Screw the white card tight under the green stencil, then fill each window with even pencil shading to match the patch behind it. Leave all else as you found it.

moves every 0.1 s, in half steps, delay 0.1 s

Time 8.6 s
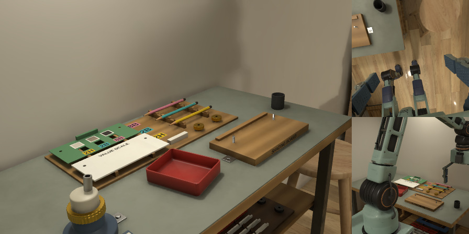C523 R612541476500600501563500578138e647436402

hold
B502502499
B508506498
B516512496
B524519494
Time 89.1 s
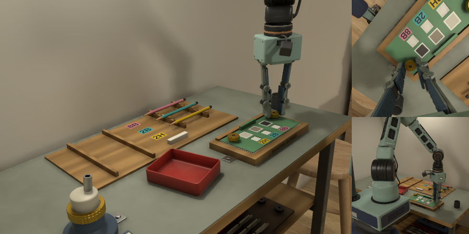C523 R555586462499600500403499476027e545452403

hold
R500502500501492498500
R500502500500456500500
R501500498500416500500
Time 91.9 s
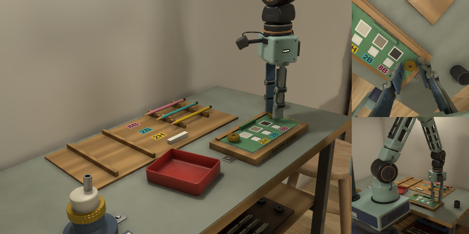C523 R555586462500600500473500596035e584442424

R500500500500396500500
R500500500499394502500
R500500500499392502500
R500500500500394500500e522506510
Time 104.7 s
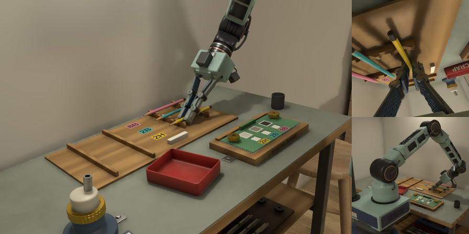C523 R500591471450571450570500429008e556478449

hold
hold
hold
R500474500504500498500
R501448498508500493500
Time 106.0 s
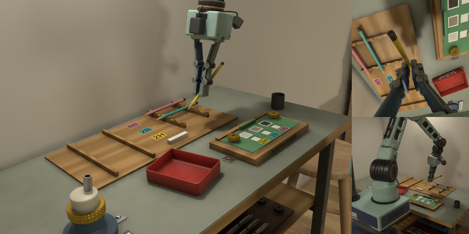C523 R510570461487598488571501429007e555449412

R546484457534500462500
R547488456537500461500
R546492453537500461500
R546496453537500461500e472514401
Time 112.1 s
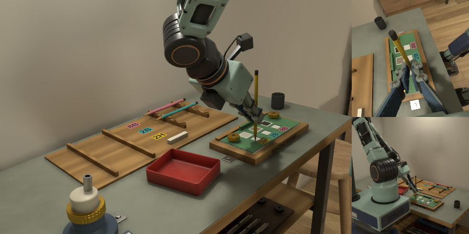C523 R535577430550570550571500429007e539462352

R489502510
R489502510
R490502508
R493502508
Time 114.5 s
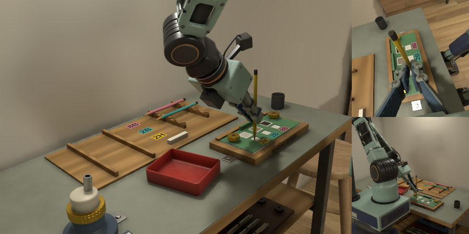C523 R534577431550571550571500429007e539462352

R489502510
R492502509
R493502508
R498502503
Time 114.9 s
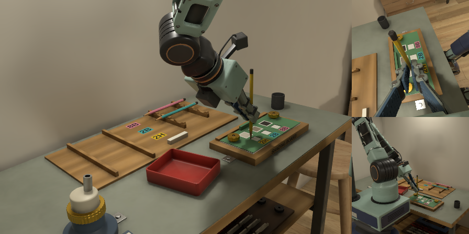C523 R533577433550571550571500429007e538463353

R503502499
R507502495
R510502492
R510502492
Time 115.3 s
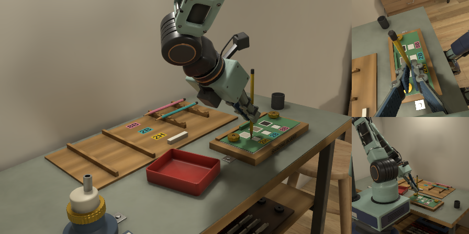C523 R534577432550571550571501429007e538463353

R510502492
R510502492
R510502492
R510502492
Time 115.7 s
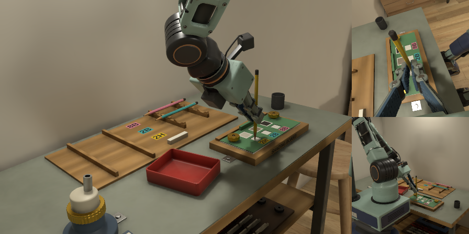C523 R535577430550571550571501429007e539462352

R508502493
R503502499
R497502505
R493502508
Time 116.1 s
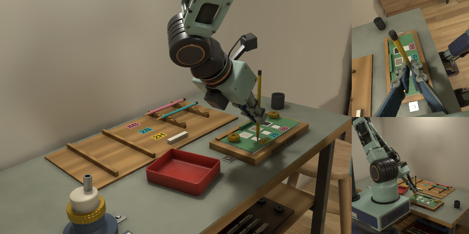C523 R536577429550571550571500429007e540462351

R492502509
R492502509
R491502511
R489502510
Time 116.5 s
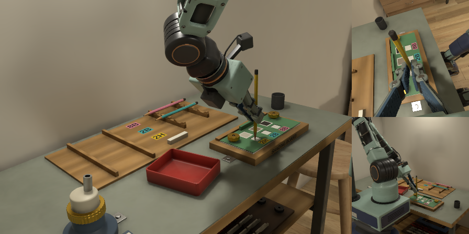C523 R535577431550571550571500429007e539462352

R489502510
R490502508
R493502508
R498502503
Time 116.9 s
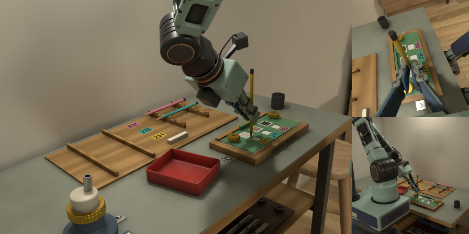C523 R533577433550571550571500429007e538463353

R504502500
R507502495
R508502493
R506502494
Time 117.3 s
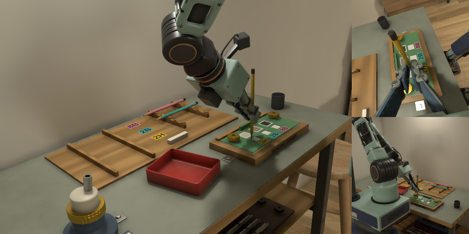C523 R534577432550571550571501429007e538463353

hold
hold
R505502496
R508502493
R510502492
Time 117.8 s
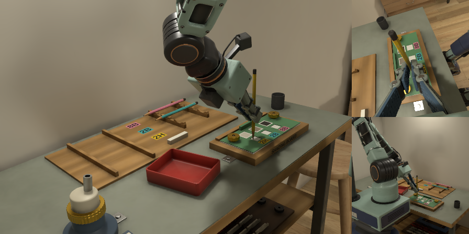C523 R534577432550571550571501429007e539463352

R510502492
R510502492
R510502492
R504502498
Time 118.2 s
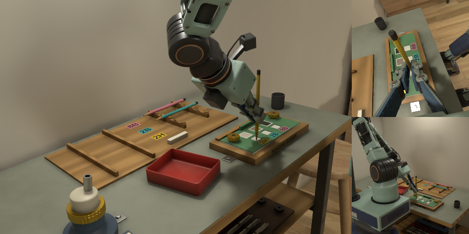C523 R536577430550571551571501429007e540462351

R497502505
R494502510
R491502511
R492502509
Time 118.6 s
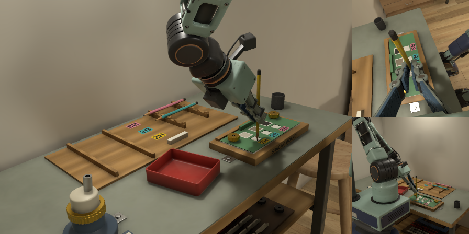C523 R536577430550571550571500429007e539462352

R490502508
R490502508
R489502510
R491502511
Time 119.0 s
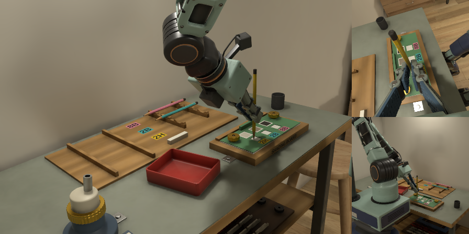C523 R534577432550571550571500429007e538463353

R492502509
R498502503
R504502498502500501500
R507502495
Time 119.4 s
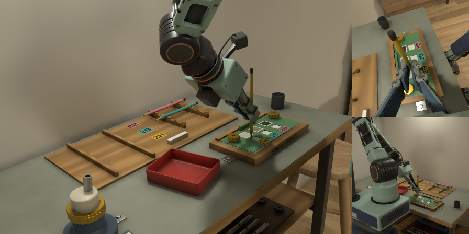C523 R533577433551571550570499429007e537463354

R510502492
R510502492
R510502492
R510502492
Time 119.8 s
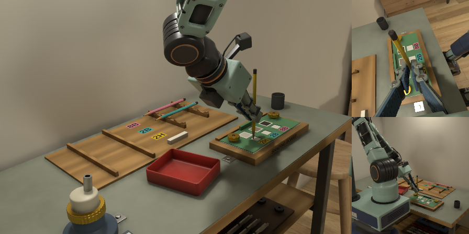C523 R535577432550570550571501429007e538463352

R510502492
R511502490
R510502492
R503502499
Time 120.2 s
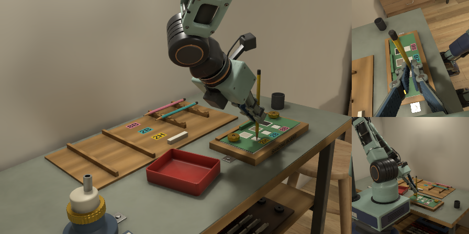C523 R536577430550571550571501429007e540462351

R499502506
R494502510
R492502509
R490502508
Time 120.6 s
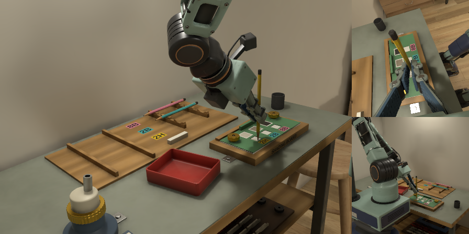C523 R536577431550571550570500429007e539462352

R490502508
R491502511
R491502511
R492502509
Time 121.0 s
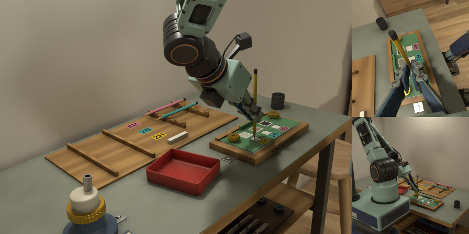C523 R535577432551570550570500429007e538463353

R492502507
R498502503
R503502499
R507502495
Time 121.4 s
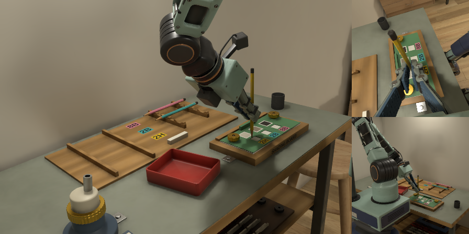C523 R534577434551570550570500429007e537464354

R508502493
R506502494
hold
hold
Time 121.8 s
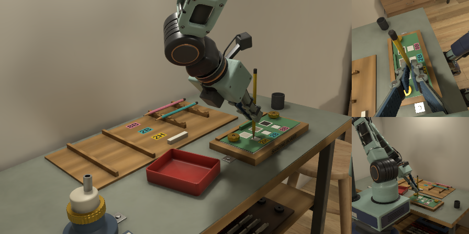C523 R535577433550570550571501429007e538463353

hold
R505502496
R508502493
R510502492
R511502490
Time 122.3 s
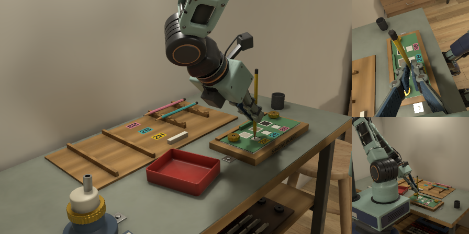C523 R535577432550570550571501429007e539463352

R511502490
R510502492
R503502499
R497502505
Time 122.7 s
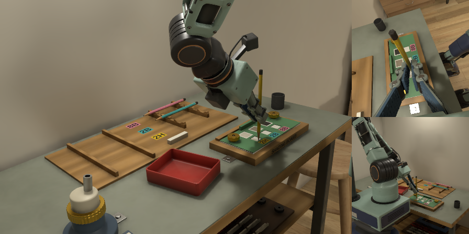C523 R537577430550570550571501429007e540462351

R494502510
R492502509
R492502509
R490502508
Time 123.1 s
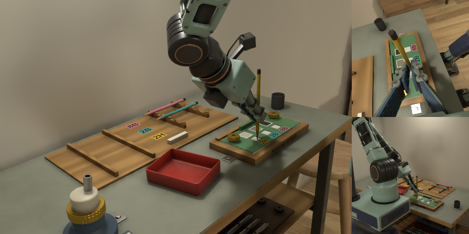C523 R536577431551571550570500429007e539462352

R489502510
R492502509
R492502509
R492502509
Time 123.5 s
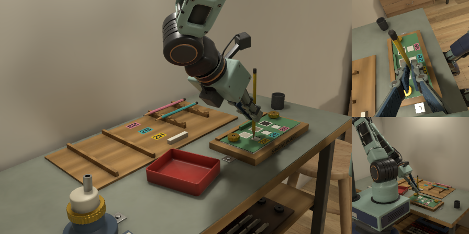C523 R535577433551570550570500429007e538463353

R498502503
R503502499
R507502495
R510502492
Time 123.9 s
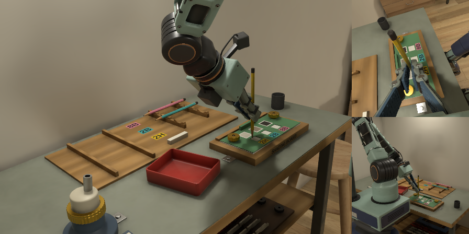C523 R534577434550571550570500429007e537463353

R511502490
R510502492
R510502492
R511502490
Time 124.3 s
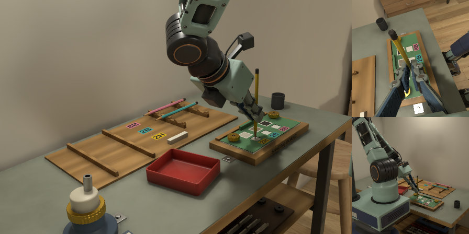C523 R536577432550571550571501429007e539463352

R511502490
R508502493
R503502499
R499502506
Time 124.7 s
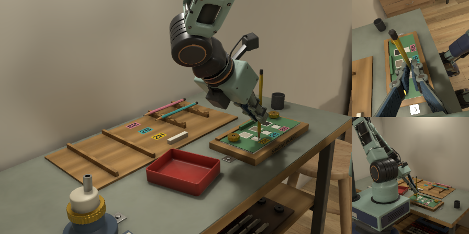C523 R537577431550570550571501429007e540462351

R495502509
R492502509
R490502508
R490502508
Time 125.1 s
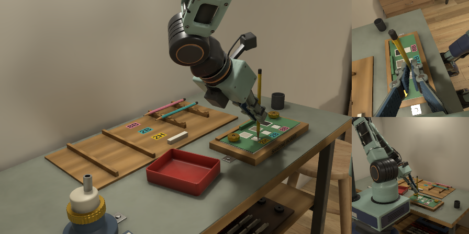C523 R537577432551571550570500429007e539462352

R492502509
R491502511
R489502510
R490502508
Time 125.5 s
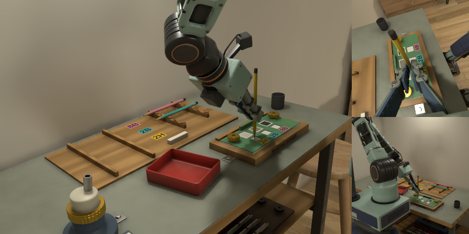C523 R535577434550571550570500429007e538463353

R499502502
R505502499
R507502495
R508502493
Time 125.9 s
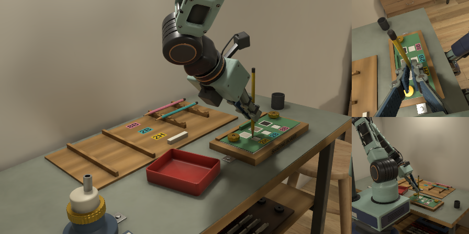C523 R534577434550571550570500429007e538463353

R506502494
hold
hold
hold
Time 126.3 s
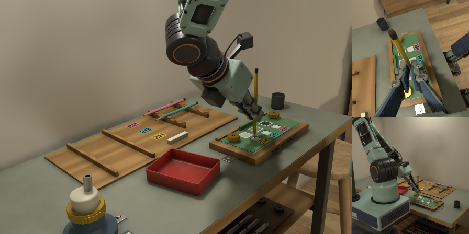C523 R535577433550570550571501429007e538463353

R505502496
R508502493
R511502490
R511502490
R510502492
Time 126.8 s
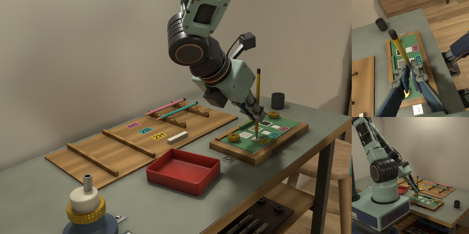C523 R537577432550571550571501429007e539462352

R508502493
R503502499
R497502505
R495502509
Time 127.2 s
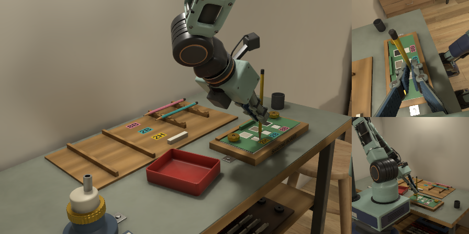C523 R538577431550571550571501429007e540462351

R492502509
R490502508
R490502508
R492502509
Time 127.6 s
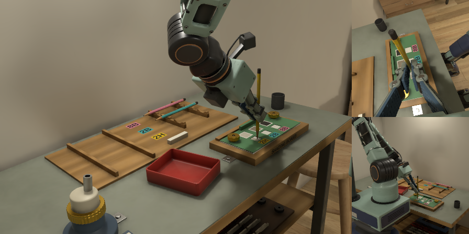C523 R536577432551570550570500429007e538463353

R491502511
R492502509
R493502508
R498502503
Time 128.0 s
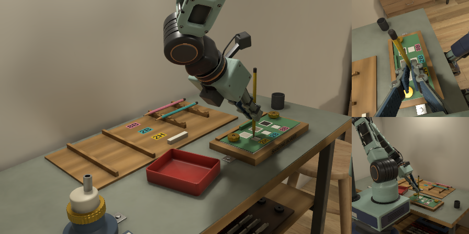C523 R535577434551570550570500429007e537463354

R503502499
R507502495
R510502492e506492501
R510502492e505492503
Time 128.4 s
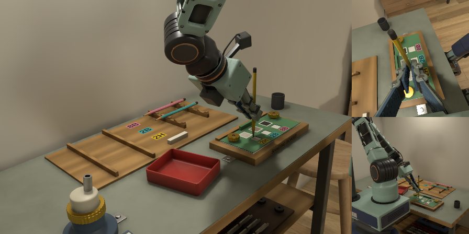C523 R535577434550571550570501429007e538463353

R510502492
R511502490
R510502492
R510502492
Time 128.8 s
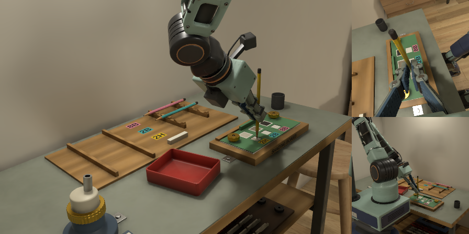C523 R537577432550570550571501429007e539462353

R508502493
R504502498
R497502505
R493502508
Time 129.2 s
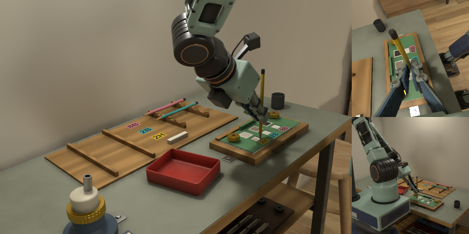C523 R538577431550570550571501429007e540461352

R492502509
R492502509
R491502511
R489502510
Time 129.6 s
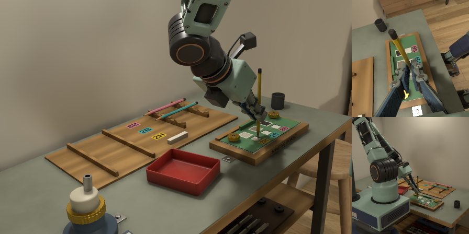C523 R537577433551570550570500429007e539462353

R490502508
R492502509
R492502509
R498502503
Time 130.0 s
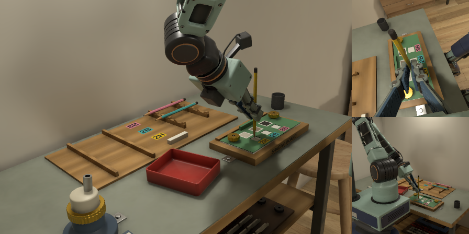C523 R535577434551570550570500429007e537463354

R503502499
R507502495
R508502493
R507502495
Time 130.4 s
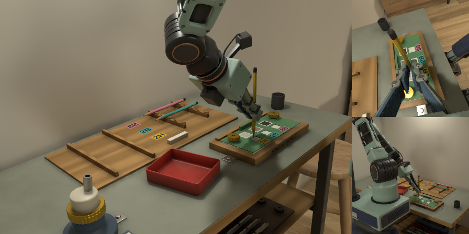C523 R535577434550571550571500429007e538463354

hold
hold
hold
R505502496
R508502493
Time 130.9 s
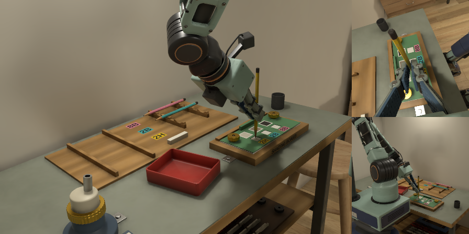C523 R536577434550571550571501429007e538462354

R510502492
R510502492
R510502492
R508502491
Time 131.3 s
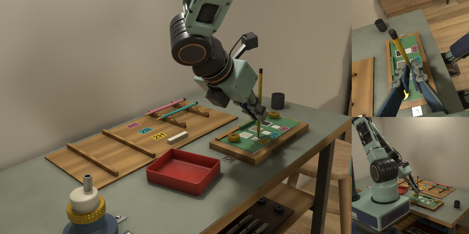C523 R538578432550570550571501429007e539462353

R504502498
R497502505
R494502510
R492502509
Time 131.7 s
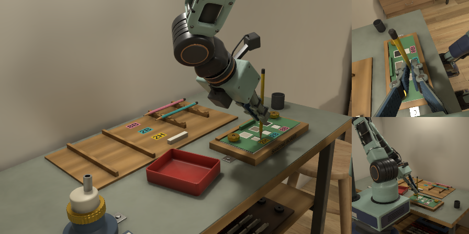C523 R538578432550570550570500429007e539462353

R492502509
R489502510
R489502510
R492502509
